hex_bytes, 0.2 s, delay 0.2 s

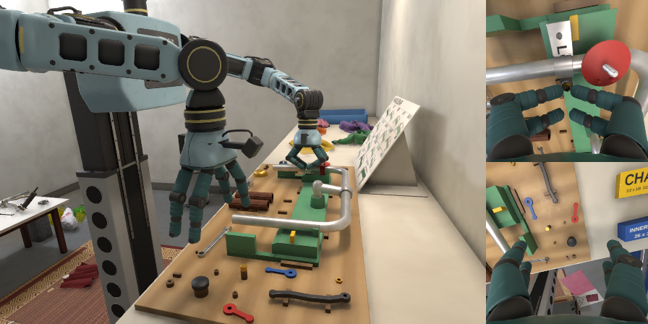R -58 199 438, -1 100 0, -54 0 -84, 112, tips 19 -66 131, 19 66 131, -19 66 131, -19 -66 131. L 185 292 913, -5 99 -10, 89 0 -45, 7, tips 19 12 109, 19 -12 109, -19 -11 109, -19 11 109. Base. Camera 364, -2 26 96, 100 6 0

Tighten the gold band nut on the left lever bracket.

8008008008008008000008008008008008008008008008008008008007FC802806800800800EF1800800800800800800800800800800800800800800800
